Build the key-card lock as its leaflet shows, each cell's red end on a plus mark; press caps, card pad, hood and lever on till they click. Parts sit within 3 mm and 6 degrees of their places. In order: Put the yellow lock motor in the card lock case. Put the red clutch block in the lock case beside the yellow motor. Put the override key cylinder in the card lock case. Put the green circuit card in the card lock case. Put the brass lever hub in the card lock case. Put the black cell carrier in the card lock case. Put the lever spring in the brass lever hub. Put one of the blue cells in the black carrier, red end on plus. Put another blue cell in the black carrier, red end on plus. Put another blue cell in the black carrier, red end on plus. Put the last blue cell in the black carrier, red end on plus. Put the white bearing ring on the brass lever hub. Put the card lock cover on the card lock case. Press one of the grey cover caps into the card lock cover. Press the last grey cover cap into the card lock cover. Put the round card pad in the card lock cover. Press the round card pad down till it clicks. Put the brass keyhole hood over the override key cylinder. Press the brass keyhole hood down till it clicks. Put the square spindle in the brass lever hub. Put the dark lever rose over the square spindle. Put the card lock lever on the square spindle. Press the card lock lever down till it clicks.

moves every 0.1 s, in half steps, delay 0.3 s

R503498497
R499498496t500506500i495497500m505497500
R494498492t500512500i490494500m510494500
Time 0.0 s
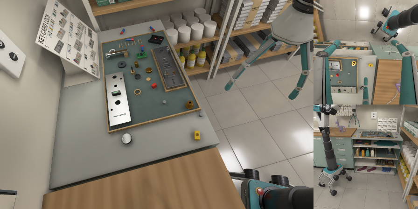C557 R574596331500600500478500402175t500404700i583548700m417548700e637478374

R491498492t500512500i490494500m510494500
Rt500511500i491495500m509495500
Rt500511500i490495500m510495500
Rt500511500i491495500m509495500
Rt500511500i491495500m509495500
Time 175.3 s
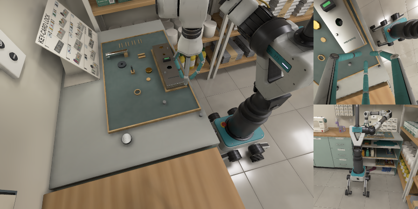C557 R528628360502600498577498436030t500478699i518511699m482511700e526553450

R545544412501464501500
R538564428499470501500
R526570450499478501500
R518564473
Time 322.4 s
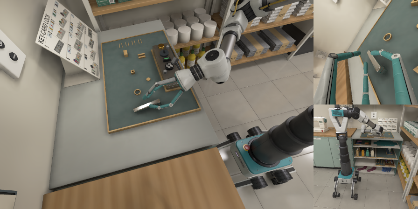C557 R486634342413543476539590520039t500475700i522513700m478513700e596599436

hold
hold
hold
hold
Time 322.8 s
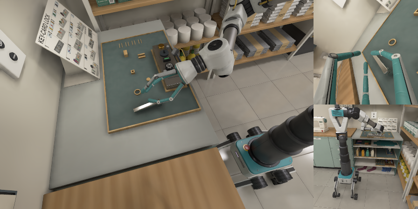C557 R486625342413542476538590520039t500475700i522513700m478513700e594595438

R500496497499498501500
R494490492497496503500
R486482486496492507500
R477474478494488511500e493488504
R469466472492484514500e487482504
R463458466490478516500e484478504
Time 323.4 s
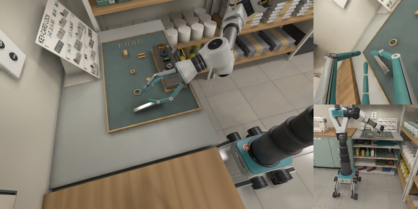C557 R486624342413542475537591520039t500475700i522513700m478513700e594594438

R463454461490472516500e484476504
R466452458492466517500e483472506
R469454458494462517500e482472504
R474460461497458514500e482470504
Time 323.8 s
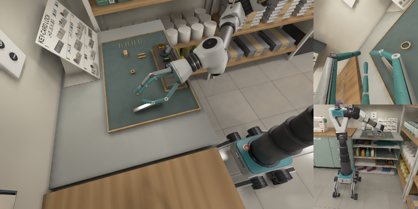C557 R480619337413534465529594519039t500475700i522513700m478513700e592592438

R481466465499456510500e482468504
R491476472503454506500e482468504
R500486483507454501500e482468504
R506498494511454497500e483470503
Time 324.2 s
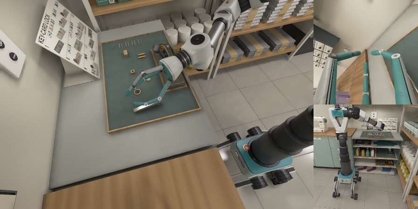C557 R474610328420523445515597520039t500475700i522513700m478513700e588587438

R511510508517456491500e483468503
R517518522518460487500e486470503
R522524535521464484500e486470503
R523526545522468480500e487472502
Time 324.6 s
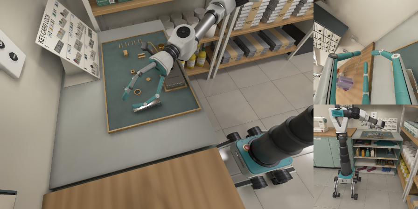C557 R474608323437524426506596526039t500475700i522513700m478513700e584581439

R523526551524472479500
R523526554521476479500
R522522552520482480500
R519516547517486483500
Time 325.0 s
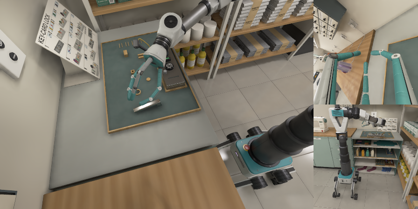C557 R479613328458538418507592539039t500475700i522513700m478513700e582575439

R516512538514490486500e491490497
R513506527510494490500e494498497
R507502515506496494500
hold
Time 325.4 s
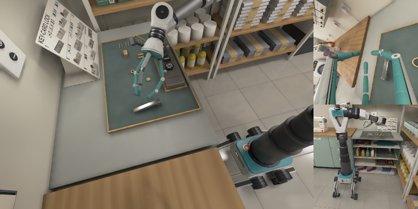C557 R483619338473553419513585551039t500475700i522513700m478513700e580570440

hold
hold
R501498496517494500500t500499500i501500500
R499500493535486501500
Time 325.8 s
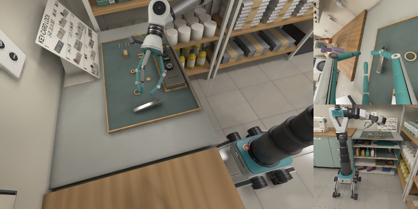C557 R484620342478557421515582555039t500475700i522513700m478513700e580570440

R493500487557474500500
R491504486571466497500
R489506486578460492500
R487510487581456489500
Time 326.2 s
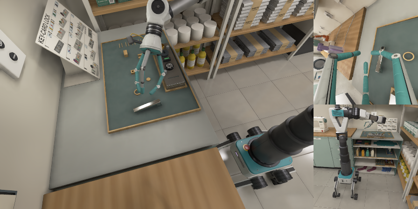C557 R484621342481564425513577562039t500474700i523513700m478513700e577567438

R489514486578454484500
R490520485575452481500
R496532487562458480500
R501542490548466483500
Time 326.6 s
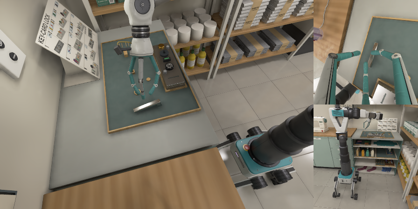C557 R483625342498590457496543590040t500474700i523513700m478513700e561557420

R507546496530480490500
R510542499
R510528501
hold
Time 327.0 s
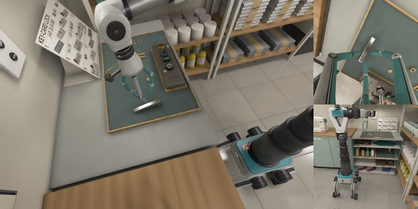C557 R483631343516599496474508596040t500474700i523513700m478513700e549551391

R504502499500500500500
hold
hold
R508516497504500501500
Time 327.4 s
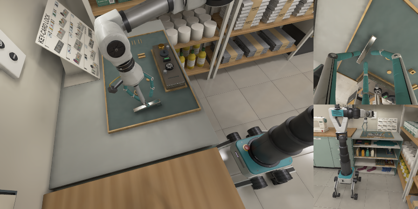C557 R484637343517598503471502596040t500474700i523513700m478513700e548553386

R511534497506502503500
R511544497
R510538499503500500500
R507522499
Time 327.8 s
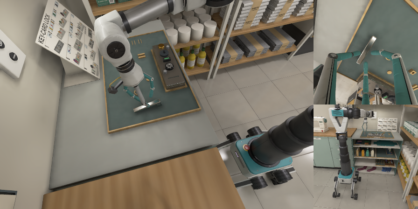C557 R484638343518598504470502596040t500474700i523513700m478513700e548554386

hold
hold
Rt500503500i497499500m503499500
Rt500505500i495497500m504497500
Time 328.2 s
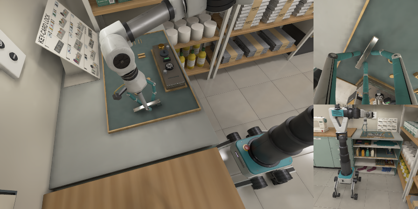C557 R485645343517598506471499596040t500474700i523513700m478513700e548557385

Rt500505500i495497500m504497500
Rt500505500i495497500m504497500
Rt500505500i495497500m505497500
Rt500501500i499499500m505497500
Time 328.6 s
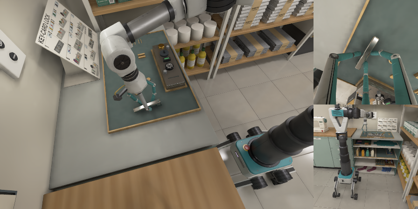C557 R485646343517598506471499596033t500478700i520511700m480511700e548557385

Ri500500499m505497499
Rm505496499
Rt500505498i494496498
Rt500508498i492494498m505496498
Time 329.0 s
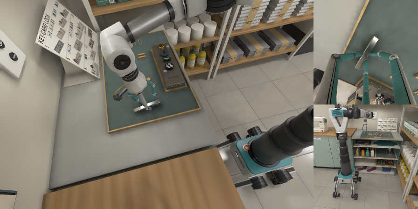C557 R485646343517598506471499596027t500479700i517510700m484510700e548557385

Ri493495498m504496498
R501488499t500506499i497496499m504495498
R501480499
R497466497m502495498
R497462497
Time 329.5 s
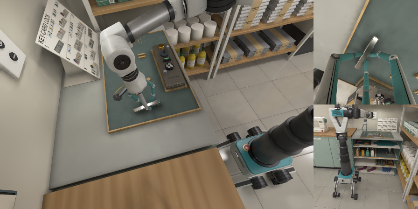C557 R485646343517598506471499596022t500480700i513509699m487509699e548557385

R499468496i499495499m501494499
R501482499
hold
hold
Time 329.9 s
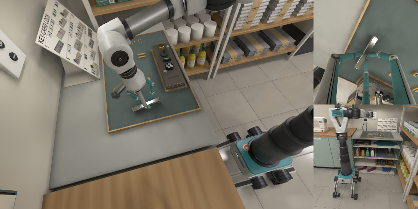C557 R484641343517598506471499596021t500480700i513509699m488509699e548555384

hold
R506476500500504500500
R506454506501508501500
R513428521504526504500
R522416541509548506500
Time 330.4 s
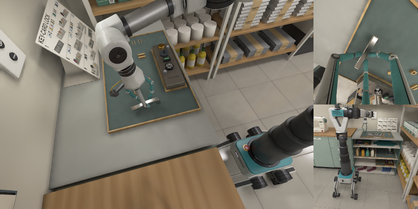C557 R484640343517598506471499596022t500479700i513508699m487508699e548554384

R529420562510570507500
R533436575511586508500
R537458582513594507500
R537472582513598507500e536480589
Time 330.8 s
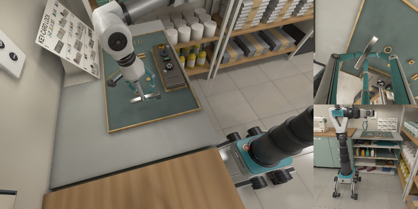C557 R485630346516599506485497599022t500479700i513508699m487508699e548549391

R537484582513600507500
R537488582511600508500
R539494583511600508500
R539496583511600508500t500508497i499495499
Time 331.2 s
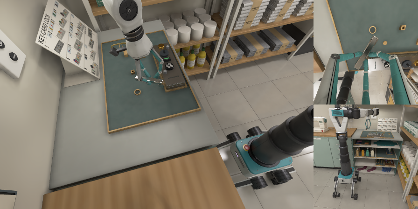C557 R491621360514599505540490591022t500479700i513508699m487508699e554544409

R537496582510600507500
R537496582510598507500
R536496583510598507500
R536496583509600506500
